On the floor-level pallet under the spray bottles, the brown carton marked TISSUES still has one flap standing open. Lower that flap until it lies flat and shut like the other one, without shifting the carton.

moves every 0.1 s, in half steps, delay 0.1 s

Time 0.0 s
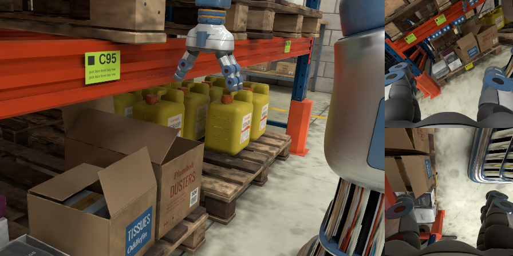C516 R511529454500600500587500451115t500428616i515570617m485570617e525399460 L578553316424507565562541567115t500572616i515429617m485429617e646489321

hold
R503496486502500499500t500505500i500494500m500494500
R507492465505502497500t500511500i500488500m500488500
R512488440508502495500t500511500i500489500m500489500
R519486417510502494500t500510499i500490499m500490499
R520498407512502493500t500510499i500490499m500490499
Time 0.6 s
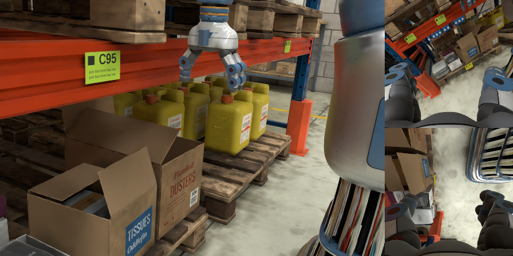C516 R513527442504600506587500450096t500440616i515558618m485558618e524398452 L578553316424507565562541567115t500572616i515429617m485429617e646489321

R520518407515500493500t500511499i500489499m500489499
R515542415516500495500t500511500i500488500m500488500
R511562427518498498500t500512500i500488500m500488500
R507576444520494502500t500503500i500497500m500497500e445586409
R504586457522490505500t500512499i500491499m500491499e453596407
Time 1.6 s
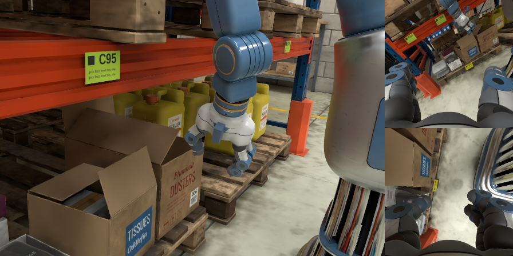C516 R517566418489590541593524472051t500463615i515537617m485537617e506442406 L578553316424507565562541567115t500572616i515429617m485429617e646489321

R489568531513470513500t500497501i500502501m500502501
R483562537511468510500i500502500m500502500
R478556540509468506500
R473548543508468505500
R469542548508466502500e495554515
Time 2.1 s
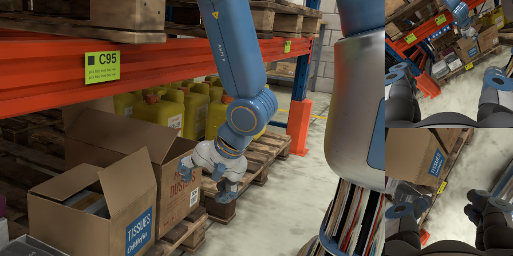C516 R512583428468584544594534503056t500460616i515539617m485539617e507463400 L578553316424507565562541567115t500572616i515429617m485429617e646489321

R464536548509466499500t500499500
R459530547508468497500
R456524546510468494500
R454520543511468491500
R452514540513470490500
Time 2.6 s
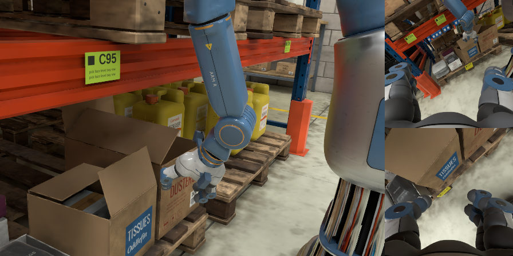C516 R500591441459582540589528536057t500460616i515539617m485539617e506472405 L578553316424507565562541567115t500572616i515429617m485429617e646489321

R448508537514472489500
R449504532517474489500
R452502525517476489500
R460500518515480490500
R467500516513486494500
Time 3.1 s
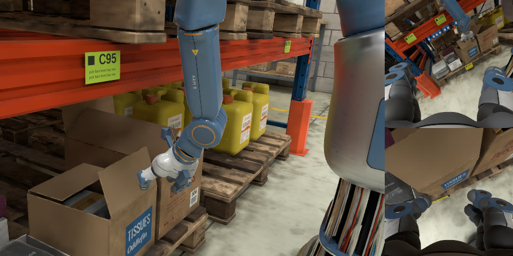C516 R486593449457580542580511559057t500460616i515539617m485539617e507475405 L578553316424507565562541567115t500572616i515429617m485429617e646489321

R480498510508490497500
R493498504
hold
R500500500
hold
R490504506
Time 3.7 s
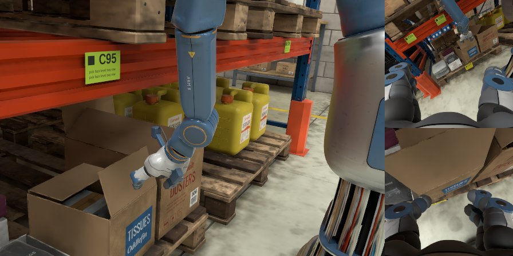C516 R484593450456579543577508563057t500460616i515539617m485539617e507476404 L578553316424507565562541567115t500572616i515429617m485429617e646489321

R474510514
R459516521
R449520527
R443520529503500501500
R442518527505502504500
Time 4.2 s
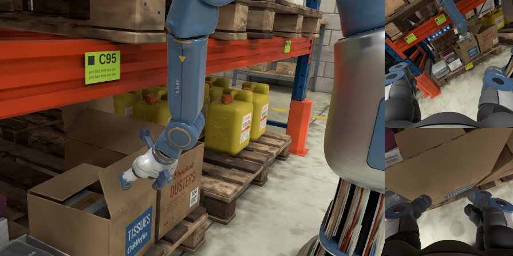C516 R474597455457579544577508563057t500460616i515539617m485539617e506481409 L578553316424507565562541567115t500572616i515429617m485429617e646489321

R442518524506502506500
R442520527507500507500
R443520526506498506500
R448518523506500506500
R458516517504500507500e520548516
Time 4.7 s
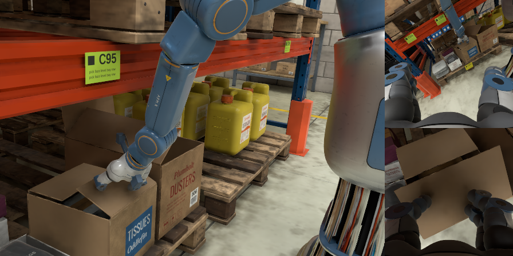C516 R457602463453574548577508563057t500460616i515539617m485539617e512496411 L578553316424507565562541567115t500572616i515429617m485429617e646489321

R469520510503498505500e506532532
R478518509502500503500e499522536
R489518505501500502500
R492516503501500502500
hold
